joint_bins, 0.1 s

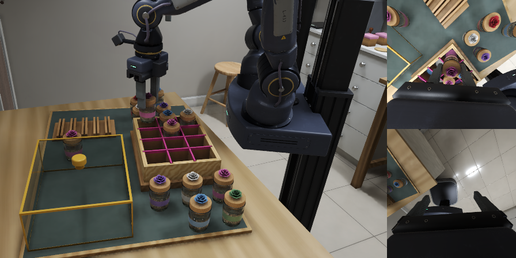R joints -12 13 11 91 -21 85 26, 414 -164 1124, 0 0 -100, 0 -100 0, 110. L joints 3 12 -9 103 -20 62 -30, 408 332 1000, 0 0 -100, -45 -89 0, 44. Torso joints 509. Base. Camera 266 1158 1384, 2 -87 -48, -100 -6 7

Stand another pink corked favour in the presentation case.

128 128 128 128 128 128 128 255 129 130 127 130 128 124 128 80 128 128 128 128
